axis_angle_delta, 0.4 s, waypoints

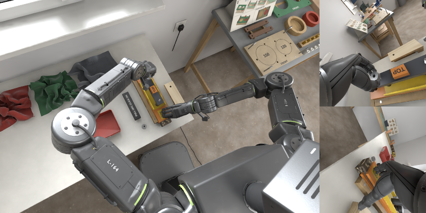R 369 -21 53, 39 8 -92, -13 99 4, 81, tips 13 -10 103, 18 91 103, 4 89 105, -11 90 102, -24 88 86. L 552 51 140, 0 0 -100, -41 91 0, 19, tips 12 -23 105, 18 -56 106, 4 -54 105, -11 -52 102, -23 -54 92. Base. Camera 244 231 866, 20 -23 -95, -36 -92 15

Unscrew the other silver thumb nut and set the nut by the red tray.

right position: 0.0 -0.1 -0.6; rotation: -1.00 -0.03 0.03 1.8; thumb: 0.0 0.0 0.0; index: 0.6 -0.3 0.1; middle: 0.0 0.0 0.0
left position: 0.0 0.1 0.7; gripper: 0.4; thumb: 0.2 -1.5 -0.4; index: -0.1 0.9 -0.3; middle: 0.0 0.4 -0.1; ring: 0.0 0.4 0.0; little: 0.0 0.4 0.0
base: 0.0 0.0 0.0
